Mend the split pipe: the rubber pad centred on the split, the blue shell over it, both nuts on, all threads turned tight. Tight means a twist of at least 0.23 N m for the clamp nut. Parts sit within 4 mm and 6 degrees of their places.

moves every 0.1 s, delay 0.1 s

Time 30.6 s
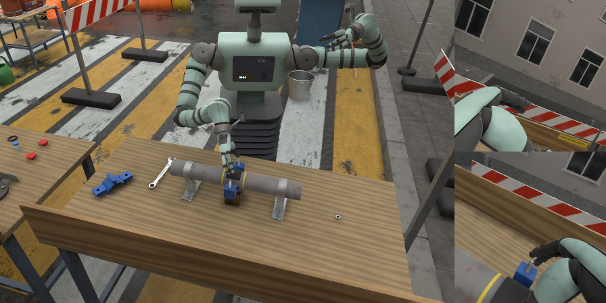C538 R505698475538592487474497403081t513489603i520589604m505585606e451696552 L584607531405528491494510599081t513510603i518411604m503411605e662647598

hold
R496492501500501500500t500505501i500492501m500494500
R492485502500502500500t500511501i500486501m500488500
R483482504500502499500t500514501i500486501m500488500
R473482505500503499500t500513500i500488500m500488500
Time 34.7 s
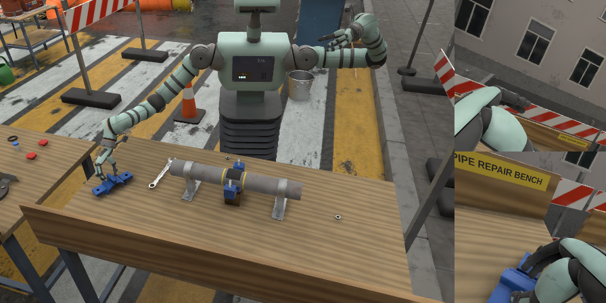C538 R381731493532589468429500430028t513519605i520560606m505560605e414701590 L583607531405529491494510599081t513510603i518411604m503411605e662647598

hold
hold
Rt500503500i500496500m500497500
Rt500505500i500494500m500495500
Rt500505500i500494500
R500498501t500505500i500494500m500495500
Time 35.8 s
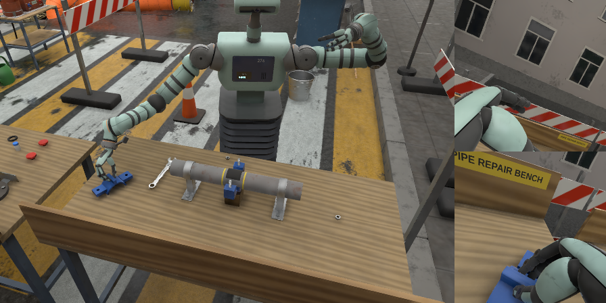C538 R381732493532589468429500430012t513527605i521551606m505551606e415702590 L583607531405529491494510599081t513510603i518411604m503411605e662647598

Rt501510496i498491497m500495497
Rt501516494i498488496m499491496
Rt501516494
Rt501511496i498492497m500495498
hold
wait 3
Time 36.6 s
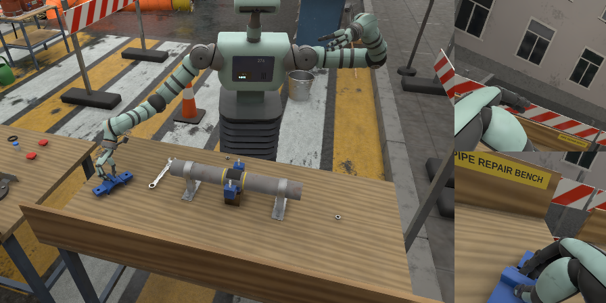C538 R381732493532589468429500430010t513528604i520549606m506550605e415702590 L583607531405529491494510599081t513510603i518411604m503411605e662647598

R502498501
hold
hold
hold
R500491501
R501482500
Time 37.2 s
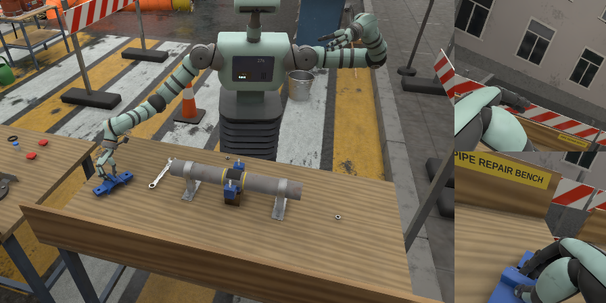C538 R382732493532589468429500430010t512528604i520549606m506550605e415702591 L583607531405529491494510599081t513510603i518411604m503411605e662647598

R504472500500498500500t502513496m499495498
R509467500500496500500i500496499m499495498
R518462498500496500500t501506498i500496499m500497499
R526460497500495500500t499493503i501502501m500502502
R519474498t499496503i501498501m500499502
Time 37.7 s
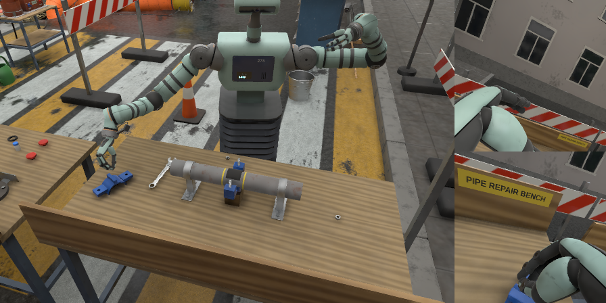C538 R386717492533589470432500427000t513537601i519544604m505545603e412698590 L583607531405529491494510599081t513510603i518411604m503411605e662647598

R507491500t499498503
Rt500502501m500496501
Rt500501500i499500500m500501500
R496502502t500493500i500510500m500508500
R491507503500501500500t500487500i501515501m500514500
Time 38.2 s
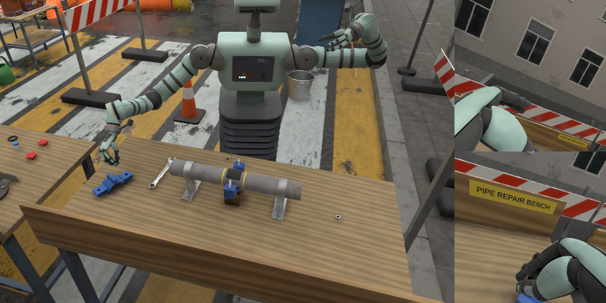C538 R391711492534589471434500425000t513534605i520543605m505544605e411697590 L583607531405529491494510599081t513510603i518411604m503411605e662647598

R485514504t500486500i500515500m500514500
R481519505499502500500
R483519504
R489515503
R494508502500501500500i500501500
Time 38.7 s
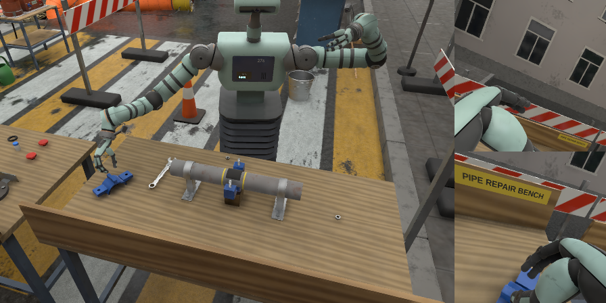C538 R382720493534589469432500426027t512519605i520559605m505559605e411698591 L583607531405529491494510599081t513510603i518411604m503411605e662647598

R498502501
hold
hold
R501502501
R501507501500500501500
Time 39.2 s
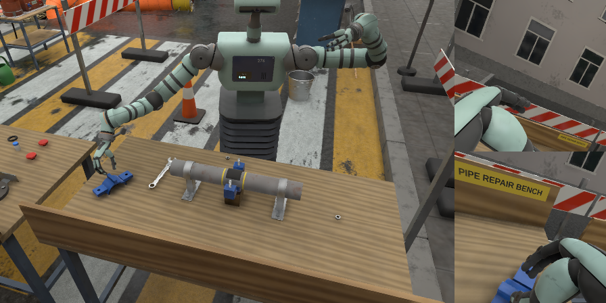C538 R381722493533589469432500427028t512519605i520560605m505560605e412698591 L583607531405529491494510599081t513510603i518411604m503411605e662647598

R500511501
R500513501
R501512501
R501509501
R500507501
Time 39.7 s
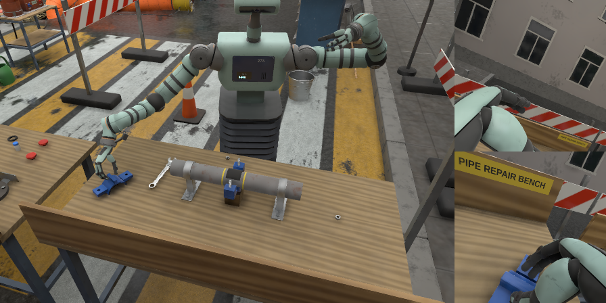C538 R382729493533589469432500427028t512519605i520560605m505560605e413700591 L583607531405529491494510599081t513510603i518411604m503411605e662647598

R500505501
R500502501
R500500501
hold
Rt500503500i500497500m500498500
Rt500506500i500494500m500495500
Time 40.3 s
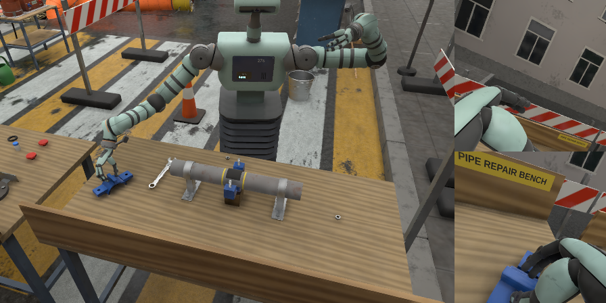C538 R382732493533589469432500427028t512519605i520560605m505560605e414701591 L583607531405529491494510599081t513510603i518411604m503411605e662647598

hold
Rt500505500i500494500m500495500
Rt500504500i500494500m500495500
Rt500504500i500494500m500495500
Rt500505500i500494500m500495500
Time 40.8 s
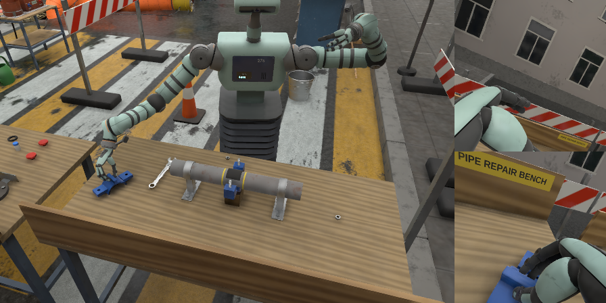C538 R382732493533589469432500427015t513525605i520552606m505553605e414701591 L583607531405529491494510599081t513510603i518411604m503411605e662647598

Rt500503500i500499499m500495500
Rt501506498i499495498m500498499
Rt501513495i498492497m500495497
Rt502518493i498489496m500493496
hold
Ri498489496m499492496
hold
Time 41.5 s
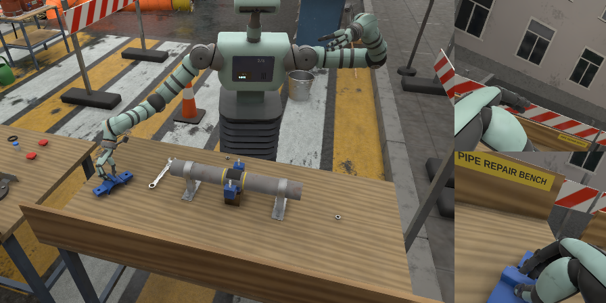C538 R381732493533589469432500427009t513528604i521550606m505550605e414701591 L583607531405529491494510599081t513510603i518411604m503411605e662647598

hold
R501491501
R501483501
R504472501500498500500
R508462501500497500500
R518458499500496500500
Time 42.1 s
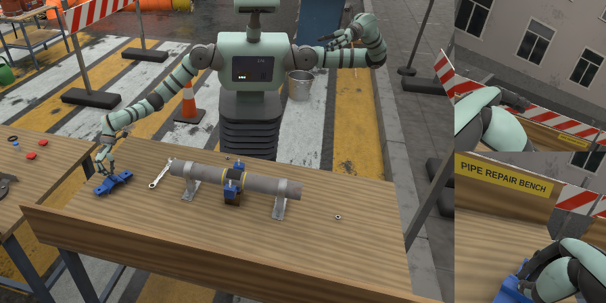C538 R382726493533589470433500426000t513534603i520544604m505548604e413700591 L583607530405529491494510599081t513510603i518411604m503411605e662647598

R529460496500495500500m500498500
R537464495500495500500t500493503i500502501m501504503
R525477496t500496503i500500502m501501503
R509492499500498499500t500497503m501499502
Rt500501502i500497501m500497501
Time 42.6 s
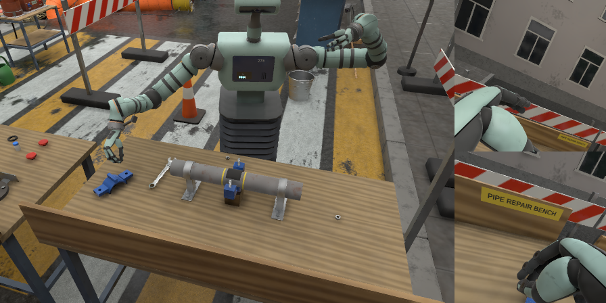C538 R396707491534590472438499422000t513534604i520545605m505546605e410696590 L583607530405529491494510599081t513510603i518411604m503411605e662647598

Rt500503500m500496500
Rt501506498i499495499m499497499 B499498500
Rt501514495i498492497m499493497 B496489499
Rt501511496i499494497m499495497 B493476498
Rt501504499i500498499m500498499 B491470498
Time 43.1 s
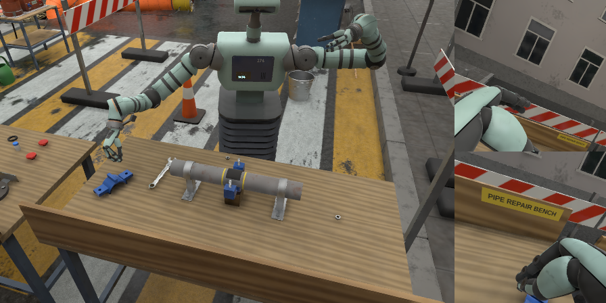C538 R394707492534590473438500421000t512536604i519541605m505542605e408696590 L582608531404528491494510599081t513510603i518411604m503411605e660647598

Rt501503499 B492475498
Rt501503499
Rt501503499i500501500m500499500
R513493497
hold
